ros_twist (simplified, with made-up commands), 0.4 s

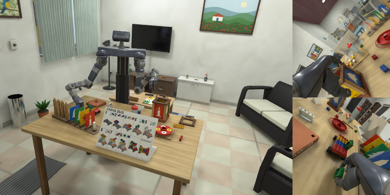R 480 -329 28, 0 0 -100, 49 87 0, 17, tips 15 24 124, 15 69 125, 7 43 74, -10 40 66, -21 39 60. L 346 372 243, 46 15 -87, -87 28 -41, 80, tips 15 1 124, 24 -94 125, 6 -94 126, -10 -40 66, -22 -39 59. Base. Camera 2254 366 906, -93 -3 -37, -5 100 6

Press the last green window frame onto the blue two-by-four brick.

right_twist: {linear: {x: 0.000, y: -0.001, z: 0.008}, angular: {x: 0.00, y: 0.00, z: 0.00}}
right_gripper: {position: 0.000}
right_thumb: {thumb_x: 0.003, thumb_y: 0.034, thumb_z: -0.008}
right_index: {index_x: 0.005, index_y: -0.032, index_z: -0.010}
right_middle: {middle_x: 0.000, middle_y: 0.000, middle_z: -0.011}
right_ring: {ring_x: 0.000, ring_y: 0.000, ring_z: -0.011}
right_little: {little_x: 0.002, little_y: 0.000, little_z: -0.008}
left_twist: {linear: {x: 0.000, y: 0.000, z: 0.000}, angular: {x: 0.00, y: 0.00, z: 0.00}}
left_gripper: {position: 0.080}
left_thumb: {thumb_x: 0.000, thumb_y: 0.000, thumb_z: 0.000}
left_index: {index_x: 0.000, index_y: 0.000, index_z: 0.000}
left_middle: {middle_x: 0.000, middle_y: 0.000, middle_z: 0.000}
left_ring: {ring_x: 0.000, ring_y: 0.000, ring_z: 0.000}
left_little: {little_x: 0.000, little_y: 0.000, little_z: 0.000}
cmd_vel: {linear: {x: 0.000, y: 0.000}, angular: {z: 0.000}}
